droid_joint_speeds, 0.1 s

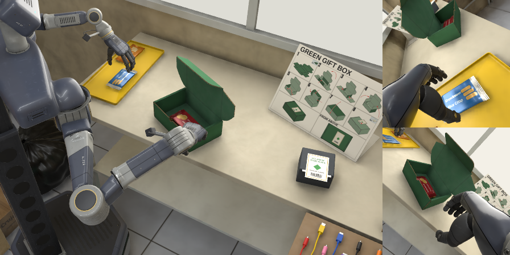R joints 105 75 -80 104 109 -65 -42, 397 -384 166, 17 12 -98, 80 56 21, 47, tips 15 16 124, 21 78 125, 4 78 125, -13 78 121, -28 80 109. L joints 68 76 -89 92 101 -64 -45, 474 238 85, 0 0 -100, -44 90 0, 85, tips 15 3 125, 21 -97 126, 4 -97 126, -13 -97 122, -27 -94 107. Torso joints 513. Base. Camera -214 -1194 1263, 43 56 -71, 80 -59 2

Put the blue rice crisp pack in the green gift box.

[0.00, 0.00, 0.00, 0.00, 0.00, 0.00, 0.00, 0.52, 0.000, 0.000, 0.000, 0.000, 0.000, 0.000, 0.000, 0.000, 0.000, 0.000, 0.000, 0.000, 0.000, 0.000, 0.000, 0.01, -0.19, -0.27, -0.10, -0.12, 0.24, -0.18, 0.13, -0.001, -0.034, 0.005, 0.000, 0.010, 0.000, 0.000, 0.000, 0.000, 0.000, 0.009, 0.001, -0.002, 0.013, 0.009, 0.000, 0.000, 0.000, 0.00]
